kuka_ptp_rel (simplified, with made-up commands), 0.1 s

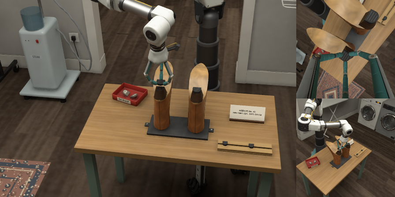R joints 66 87 -75 118 97 -89 65, 360 -451 275, -22 14 -97, 80 -54 -25, 25, tips 0 -17 198, 17 9 198, -18 9 199. Torso joints 468. Base. Camera 1676 -1037 1244, -75 30 -59, 40 92 -4

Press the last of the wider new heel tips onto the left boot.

PTP_REL {A1 -0.18, A2 -0.09, A3 -0.11, A4 -0.16, A5 -0.16, A6 0.23, A7 -0.10}
GRIP(33.8)
